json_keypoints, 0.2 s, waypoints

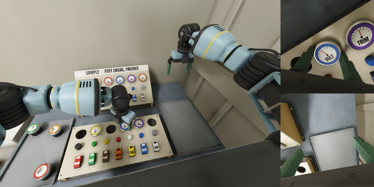R 603 -342 1092, 1 0 -100, -1 -100 0, 110. L 409 7 932, -1 1 -100, -70 -71 0, 56. Base. Head -11 44. Camera 115 -16 1430, 71 -14 -69, -20 -98 0
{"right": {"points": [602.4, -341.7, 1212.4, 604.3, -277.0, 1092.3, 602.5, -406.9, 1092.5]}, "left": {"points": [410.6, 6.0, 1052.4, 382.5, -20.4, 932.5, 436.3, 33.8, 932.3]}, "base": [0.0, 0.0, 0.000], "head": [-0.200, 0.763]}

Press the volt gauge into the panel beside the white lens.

{"right": {"points": [603.6, -342.6, 1210.0, 605.8, -277.4, 1090.2, 604.0, -407.3, 1089.9]}, "left": {"points": [411.0, 6.0, 1034.3, 387.4, -14.8, 914.5, 431.4, 28.2, 914.2]}, "base": [0.1, -0.5, 0.000], "head": [-0.200, 0.761]}
